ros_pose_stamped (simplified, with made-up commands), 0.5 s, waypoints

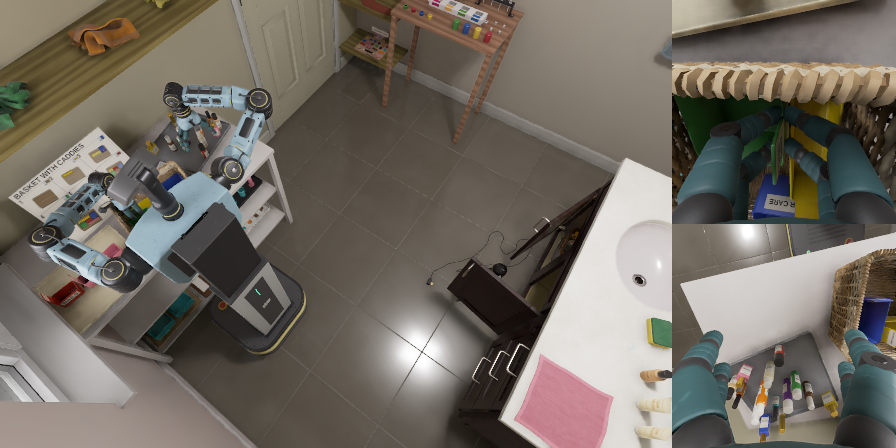R 372 -327 1032, -6 1 -100, 20 98 0, 112, tips 19 -66 131, 19 66 131, -19 66 131, -19 -66 131. L 454 48 857, -14 2 -99, 97 -19 -14, 0, tips 19 6 130, 19 -8 131, -19 -8 131, -19 6 131. Base. Camera -699 122 2210, 28 -34 -90, -81 -59 -3
right_pose: {position: {x: 0.3717, y: -0.3267, z: 1.0325}, orientation: {x: -0.100, y: -0.995, z: -0.004, w: 0.031}}
right_gripper: {position: 0.1117}
right_thumb: {thumb_x: 0.0186, thumb_y: -0.0659, thumb_z: 0.1311}
right_index: {index_x: 0.0186, index_y: 0.0657, index_z: 0.1312}
right_middle: {middle_x: -0.0186, middle_y: 0.0657, middle_z: 0.1312}
right_ring: {ring_x: -0.0186, ring_y: -0.0658, ring_z: 0.1312}
left_pose: {position: {x: 0.4538, y: 0.0483, z: 0.8574}, orientation: {x: -0.769, y: -0.635, z: 0.050, w: 0.051}}
left_gripper: {position: 0.0000}
left_thumb: {thumb_x: 0.0188, thumb_y: 0.0062, thumb_z: 0.1303}
left_index: {index_x: 0.0186, index_y: -0.0076, index_z: 0.1314}
left_middle: {middle_x: -0.0186, middle_y: -0.0076, middle_z: 0.1312}
left_ring: {ring_x: -0.0186, ring_y: 0.0064, ring_z: 0.1308}
base: {forward: 0.0000, left: 0.0000, turn_left: 0.000}

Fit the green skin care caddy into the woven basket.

right_pose: {position: {x: 0.3717, y: -0.3269, z: 1.0323}, orientation: {x: -0.100, y: -0.995, z: -0.004, w: 0.031}}
right_thumb: {thumb_x: 0.0186, thumb_y: -0.0658, thumb_z: 0.1312}
right_ring: {ring_x: -0.0186, ring_y: -0.0657, ring_z: 0.1312}
left_pose: {position: {x: 0.4533, y: 0.0491, z: 0.8569}, orientation: {x: -0.769, y: -0.636, z: 0.050, w: 0.051}}
left_gripper: {position: 0.0158}
left_thumb: {thumb_x: 0.0188, thumb_y: 0.0156, thumb_z: 0.1305}
left_index: {index_x: 0.0186, index_y: -0.0168, index_z: 0.1311}
left_middle: {middle_x: -0.0186, middle_y: -0.0163, middle_z: 0.1304}
left_ring: {ring_x: -0.0186, ring_y: 0.0165, ring_z: 0.1305}
base: {forward: -0.0004, left: -0.0001, turn_left: 0.000}
